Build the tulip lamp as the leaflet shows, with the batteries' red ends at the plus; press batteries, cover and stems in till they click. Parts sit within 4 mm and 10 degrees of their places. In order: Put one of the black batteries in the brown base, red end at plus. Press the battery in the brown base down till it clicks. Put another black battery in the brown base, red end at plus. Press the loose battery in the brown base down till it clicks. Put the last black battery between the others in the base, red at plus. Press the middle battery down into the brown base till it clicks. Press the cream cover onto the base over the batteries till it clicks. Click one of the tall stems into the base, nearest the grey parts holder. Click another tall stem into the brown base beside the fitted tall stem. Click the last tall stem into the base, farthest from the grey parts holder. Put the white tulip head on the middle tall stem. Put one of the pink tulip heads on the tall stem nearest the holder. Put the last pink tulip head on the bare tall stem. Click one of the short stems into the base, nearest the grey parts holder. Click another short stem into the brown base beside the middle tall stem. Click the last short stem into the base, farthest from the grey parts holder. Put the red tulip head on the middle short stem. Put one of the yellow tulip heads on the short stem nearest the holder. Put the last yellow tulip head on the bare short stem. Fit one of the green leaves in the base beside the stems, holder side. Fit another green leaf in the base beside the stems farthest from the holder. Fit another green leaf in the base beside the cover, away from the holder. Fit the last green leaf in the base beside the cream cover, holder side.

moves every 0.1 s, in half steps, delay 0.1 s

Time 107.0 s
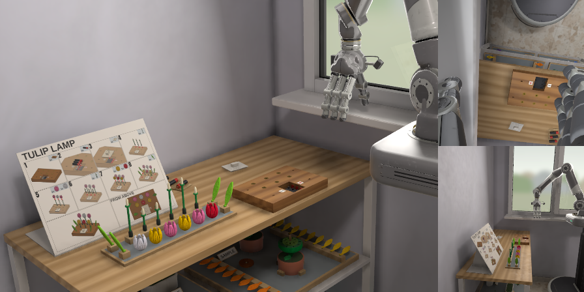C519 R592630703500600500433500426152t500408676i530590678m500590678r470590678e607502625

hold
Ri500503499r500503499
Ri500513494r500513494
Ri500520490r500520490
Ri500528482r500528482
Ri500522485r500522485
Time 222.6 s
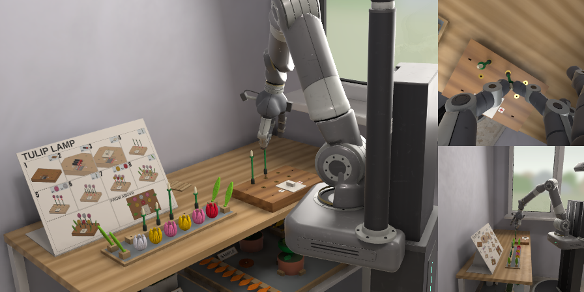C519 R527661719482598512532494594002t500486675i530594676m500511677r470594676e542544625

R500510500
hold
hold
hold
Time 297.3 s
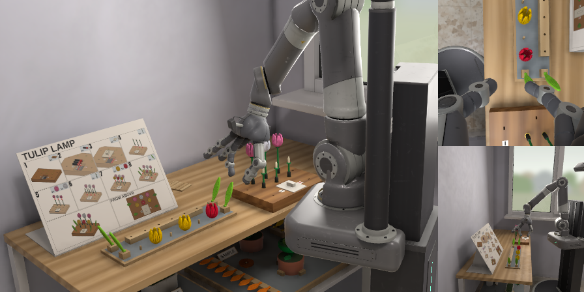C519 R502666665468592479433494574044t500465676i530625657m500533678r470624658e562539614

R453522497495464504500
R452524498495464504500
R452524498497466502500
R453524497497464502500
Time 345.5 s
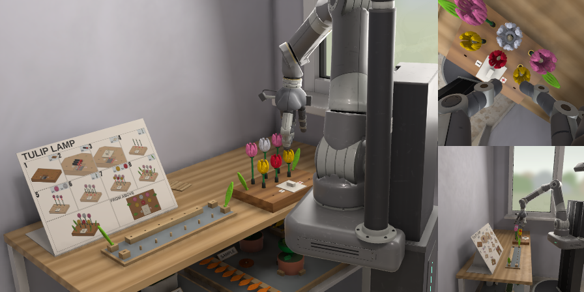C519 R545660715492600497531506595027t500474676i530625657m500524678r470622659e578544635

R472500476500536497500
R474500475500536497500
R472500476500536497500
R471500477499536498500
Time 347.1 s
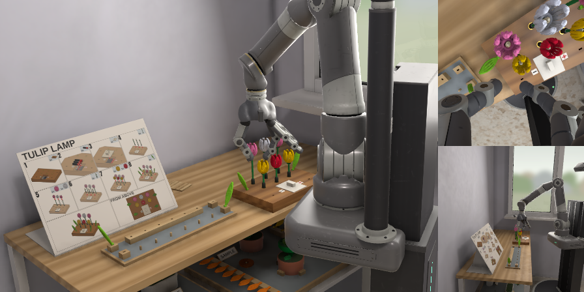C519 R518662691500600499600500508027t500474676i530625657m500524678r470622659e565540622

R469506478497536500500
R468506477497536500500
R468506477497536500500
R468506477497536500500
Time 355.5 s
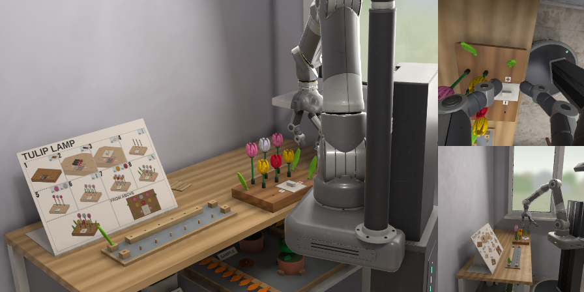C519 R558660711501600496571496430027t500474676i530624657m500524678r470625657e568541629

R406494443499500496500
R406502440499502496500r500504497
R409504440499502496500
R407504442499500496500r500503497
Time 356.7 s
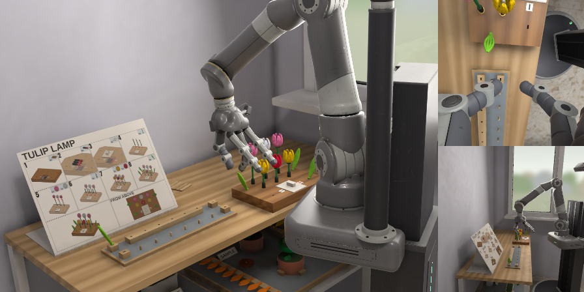C519 R500662673512599497569489428027t500474676i530625657m500524678r470625657e558541622

R481502487500500500500e488502501
R483502490e482502493
R479500488e479502488
R479500488500500500500e479502488
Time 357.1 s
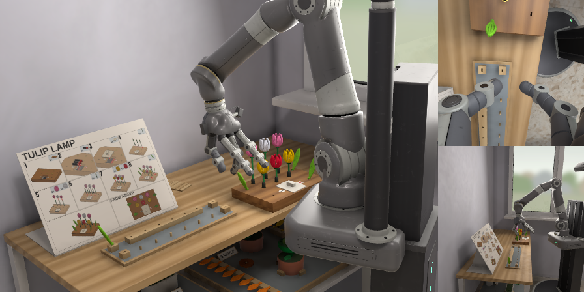C519 R495662670513599497568489428027t500474676i530625657m500524678r470625657e554541623

R482500489e477502489
R482500489499500498500e477502489
R481500487e478502487
R477502485e477504485
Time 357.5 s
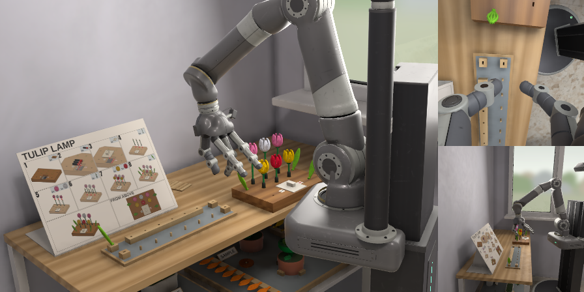C519 R490662667514599496568488428027t500474676i530625657m500524678r470625657e548542619

R473502483502502499500e474504485
R473502483e471504484
R473502483e473504483
R471500481499500498500e474506485
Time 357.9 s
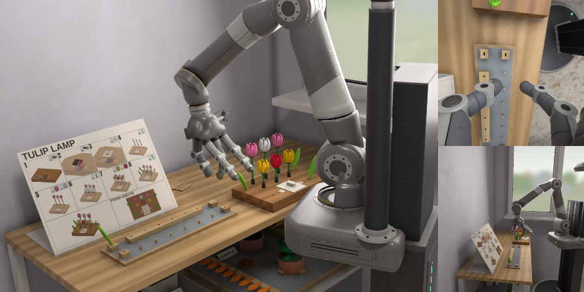C519 R484663663515599497567488427027t500474676i530625657m500524678r470625657e542542616

R471500481e474506485
R469502481500500497500e471508481
R454502472e458512474
R439504461500500497500e447516465
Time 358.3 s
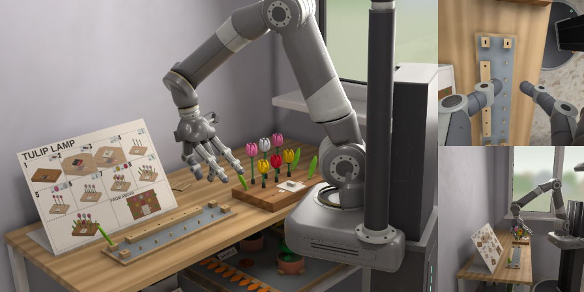C519 R478663659516599497567486427027t500474676i530625657m500524678r470625657e537544613

R428504453500500497500e439522461
R419504448501502494500e432530458
R411504444e426540453
R407506442499500496500e423548442
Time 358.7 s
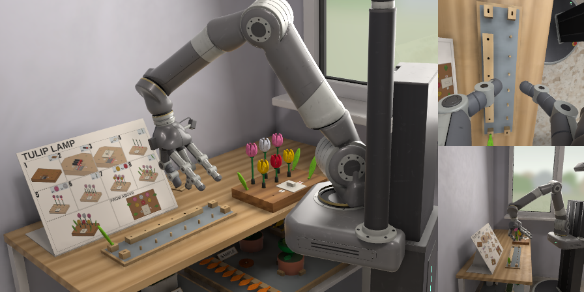C519 R461663648520598497566484426027t500474676i530625657m500524678r470625657e524549604

R407506442499500496500e421558436
R407506442500500497500e424566437
R407506442500502497500e428574439
R407506442500502497500e428582446
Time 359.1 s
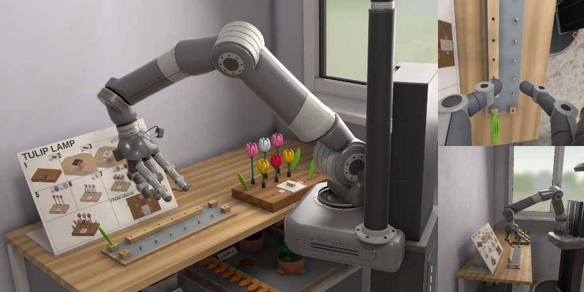C519 R438664633524597497565482426027t500474676i530625657m500524678r470625657e502566587

R407506444499500496500e431590454
R409506443499500496500e433596467
R415510446500502497500e444584491
R431518457500502497500e458566511
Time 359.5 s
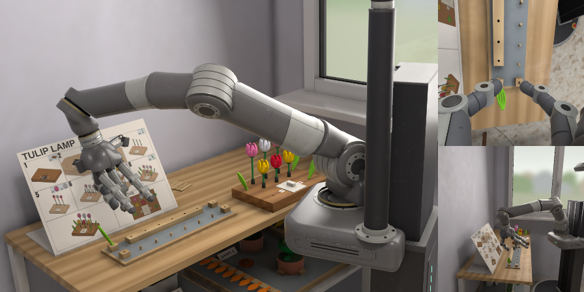C519 R418666620528596498563480425027t500474676i530625657m500524678r470625657e488587580

R454522474e471546514
R480522493e485526503
R497518502e495512496
Re499504496
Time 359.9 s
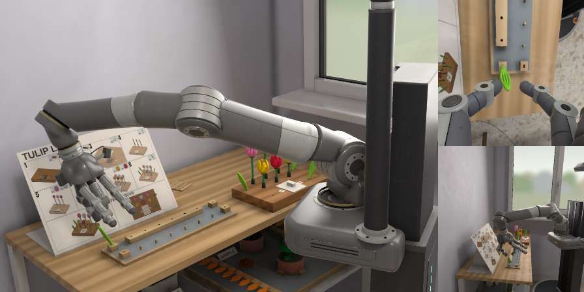C519 R412671616529596498563479425027t500474676i530625657m500524678r470625657e483594581

hold
hold
R501518502498498501500
R501538502496496501500
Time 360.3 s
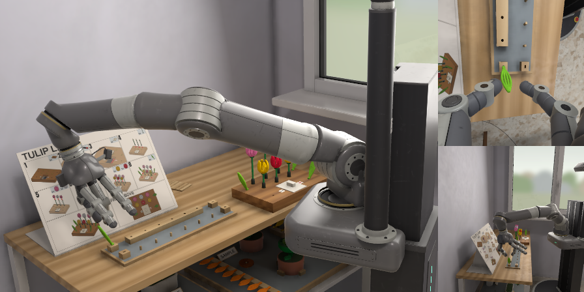C519 R412672616528596497563479426027t500474676i530625657m500524678r470625657e483595581

R500546500497496500500
R500540500t500505500m500495500
R502528499
R501516502t500506500m500495500
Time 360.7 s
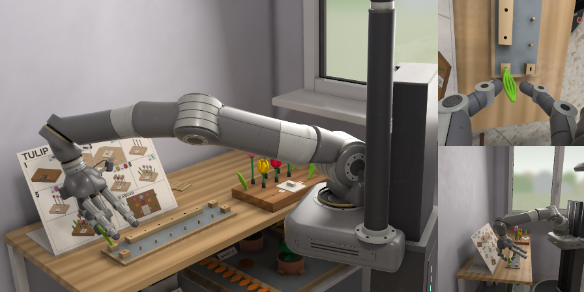C519 R412681616528596496565478427022t500476676i530625657m500521678r470625657e482598580

R501508502t500506500m500494500
Rt500501499m500497499
Rt500503498i500497503m500492497r500497503
Rt500506497i500493506m500488495r500493506
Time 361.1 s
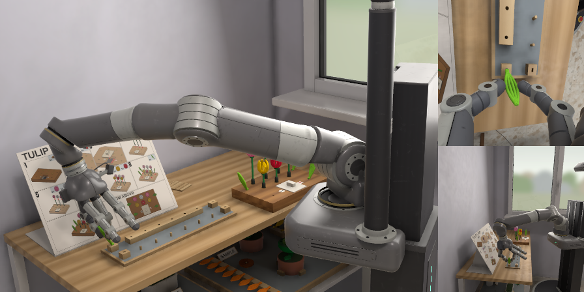C519 R412682616528596496565478427018t500478676i530624657m500520678r470624657e482599580

Rt500507497i500493506m500488495r500493506
R500498500t500507498i500492506r500492506
R500480500i500492506m500489496r500492506
R507464502i500492506r500492506
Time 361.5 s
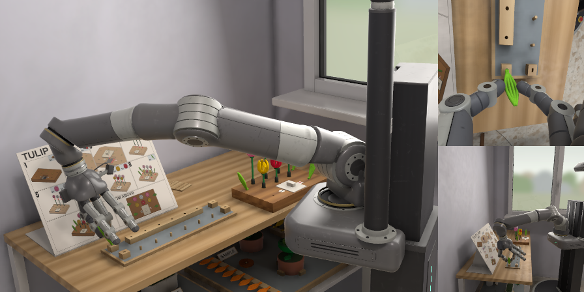C519 R412682616528596496565478427017t500479675i530616664m500519678r470616664e482599580

R538462522i500492505r500492505
R571472539t500506498i500492505m500491497r500492505
R591480550i500492505m500493498r500492505
R596486553500500500500i500492505m500491497r500492505
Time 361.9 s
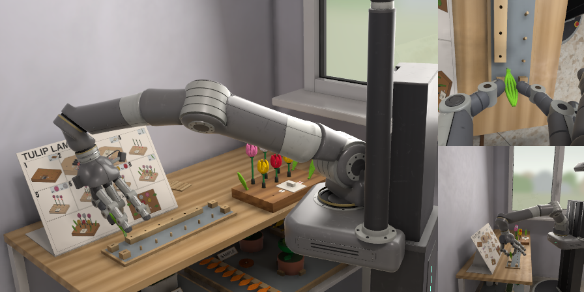C519 R425674624527596496565479427016t500479676i530606671m500519677r470605671e489586577

R598492555t500507498m500490497r500493504
R598492555500502500500m500489496r500496502
R598492555r500498501
R598494555r500498501
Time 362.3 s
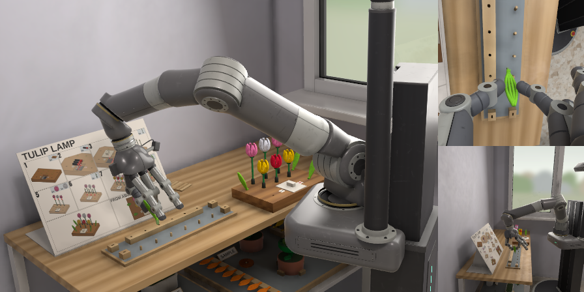C519 R447672636526596495565479427016t500479676i530600675m500518677r470599675e498575576

R598494555
R599494557
R599494557
R598494555500500500500
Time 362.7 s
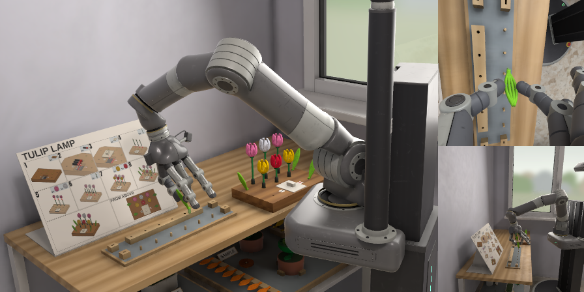C519 R468671648526596495565479427016t500479676i530600675m500518677r470598675e505566578

R598494555
R598494555
R598494555502502499500
R598494555e525472534
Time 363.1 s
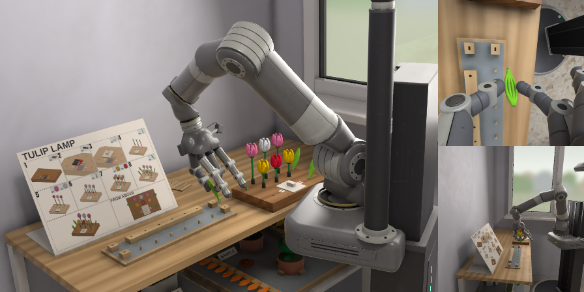C519 R490670660525597495564479426016t500479676i530600675m500518677r470598675e511559584

R598494555
R598496555500500500500
R596498553
R595500554
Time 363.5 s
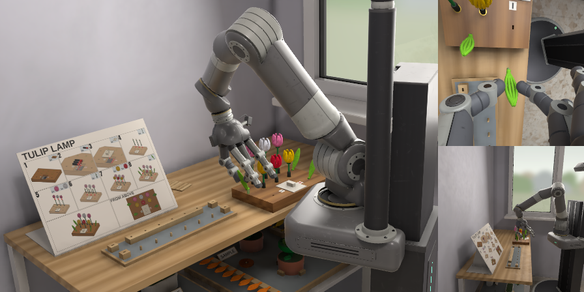C519 R512669672525597494564479426016t500479676i530600675m500518677r470598675e516554593

R583504548
R567510537
R537516520500502500500e499500526
R510518507e493504515
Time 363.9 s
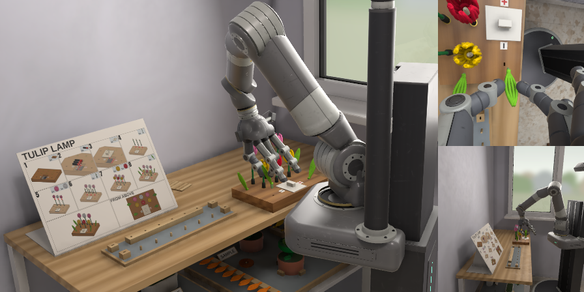C519 R526672681524597494564479426016t500479676i530600675m500518677r470598675e517553601

R498512501m500492498r500499500e492506503
Rt500504499i500501499m500496499r500500499e496502498
Rt500503499i500503498m500497499r500503498
Ri500504497m500496499r500506497
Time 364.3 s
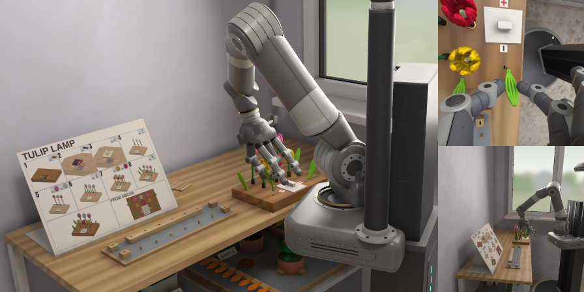C519 R526673681525597494564479426017t500479676i530600674m500519678r470598675e516553602

R500500500i500504497r500507496
R499506498502494503500i500504497r500506497
R499514498505490506500
R499514498i500503499r500503498
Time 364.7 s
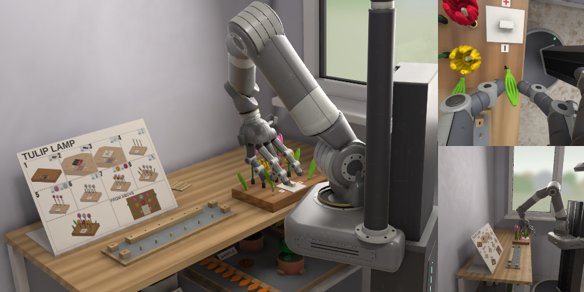C519 R526675681522597497567482428017t500479676i530605671m500520678r470605671e518552601

R500512500500498503500
R500510500
R502508499
R503508500
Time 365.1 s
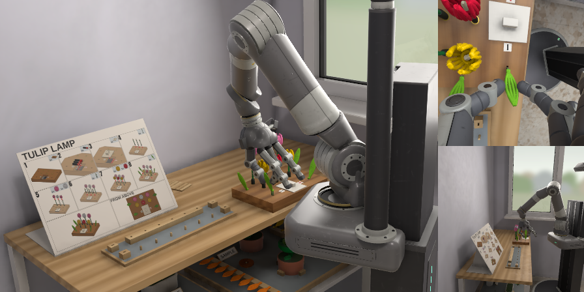C519 R526677680521598497568483429017t500479676i530607670m500520678r470606670e517553602

R501512502i500501499r500501500
hold
hold
hold
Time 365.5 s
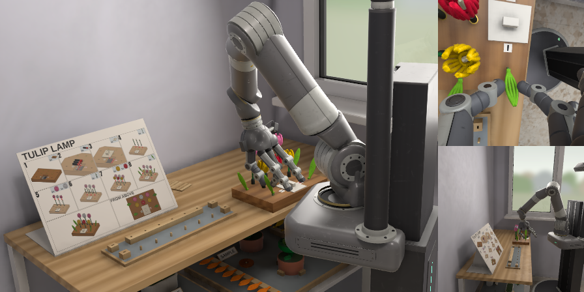C519 R526678681521598497568483429017t500479676i530608670m500520678r470608670e516553603

hold
hold
hold
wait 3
R501506502
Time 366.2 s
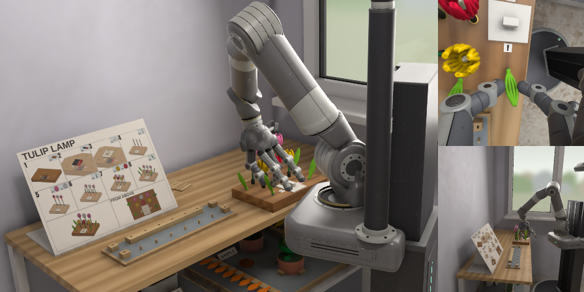C519 R526678681521598497568483429017t500479676i530608669m500520678r470608670e516553603

R501510502t500502499m500496499
Rt500501500m500499500
R500502500t500499500m500501500
Rt500498500m500502500
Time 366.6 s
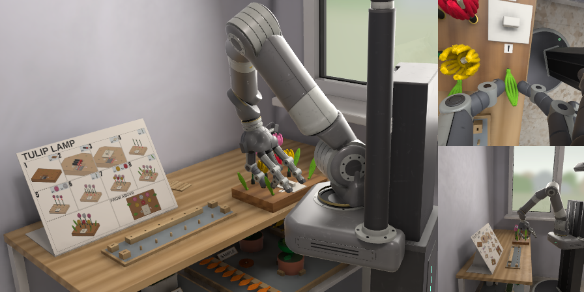C519 R526680681521598497568483429019t500478676i530608669m500520678r470608670e516554604

Rt500496500m500503500
Rt500496500m500504500
Ri500505496m500503500r500506496
R500490500i500511492r500511492
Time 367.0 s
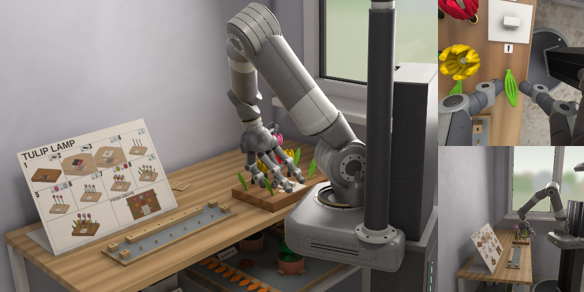C519 R526680681521598497568483429026t500474676i530609669m500524678r470608669e515554604

R500476500i500513491r500513490
R502462499i500510493r500511492
R500452497t500496500i500506495m500503500r500507494
R504434492t500488500i500503497m500512500r500504497e547476470
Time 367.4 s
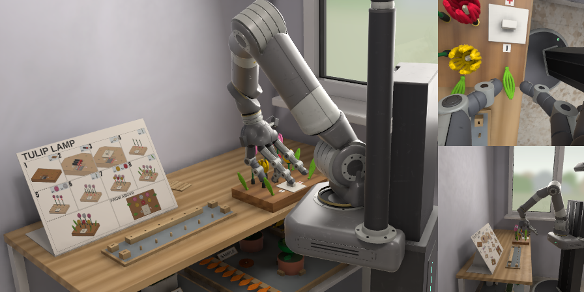C519 R526672681521598497568483429028t500473676i530622660m500525678r470622659e520551600

R508418487t500484500i500503497m500516500r500502498
R511410482i500505496e530492443
R511406477e511504435
R509404476r500504497e513504441
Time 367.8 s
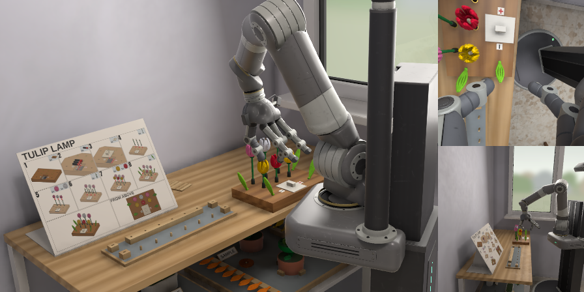C519 R528652677521598497568484429058t500459676i530624658m500540679r470621660e529548588

R513406478i500501499e515504449
R513426481r500504496e512504462
R508450484r500501499e507502475
R504474492e503500490
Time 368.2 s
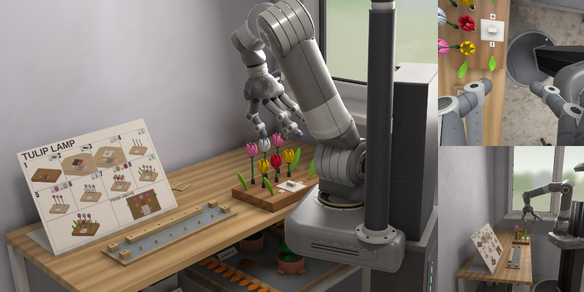C519 R531636672521598498568484429060t500457676i530625657m500541678r470625656e532549578

R502490499499500498500
hold
hold
hold
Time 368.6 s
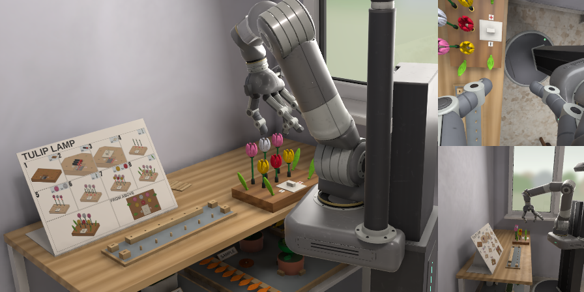C519 R531635672521598497568483429060t500457676i530625657m500541678r470625657e532549578

hold
hold
hold
hold
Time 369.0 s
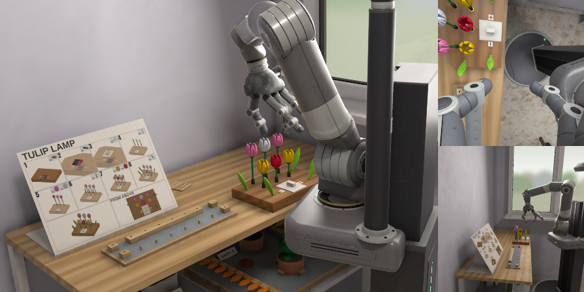C519 R531635672521598497568483429060t500457676i530625657m500541678r470625657e532549578

hold
hold
hold
hold
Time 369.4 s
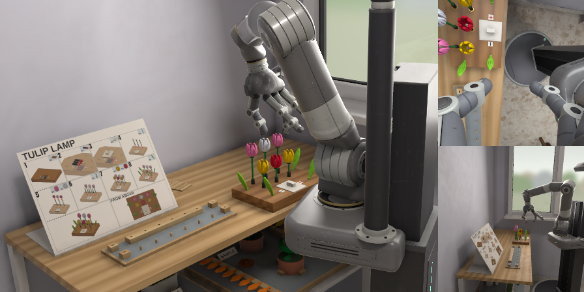C519 R531635672521598497568483429060t500457676i530625657m500541678r470625657e532549578

done
